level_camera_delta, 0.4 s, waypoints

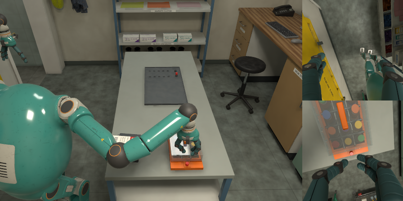R 163 798 682, 11 99 5, 98 -10 -16, 21, tips 0 -19 145, 12 18 147, -12 18 147. L -825 646 1266, 0 100 0, 96 0 -27, 126, tips 0 75 145, 12 -74 147, -12 -74 147. Base. Camera 1772, 0 61 80, 100 0 0

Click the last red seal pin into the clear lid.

R500500500500500500501t500500500i500500500m500500500 L500500500 B535505500
